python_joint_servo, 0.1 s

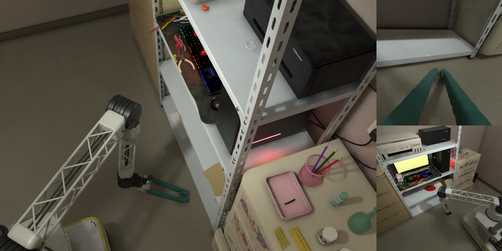R joints -41 86 111 -127 59 18, 807 282 30, 71 -29 -64, -37 -93 0, 11. Torso joints 169. Camera 521 -455 2138, 20 48 -85, 94 -35 2
arm.servo_j([-0.722, 1.495, 1.943, -2.214, 1.037, 0.306])
arm.gripper.move(0.011)
torso.move(0.169)

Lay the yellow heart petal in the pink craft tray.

arm.servo_j([-0.743, 1.478, 1.847, -2.003, 0.936, 0.216])
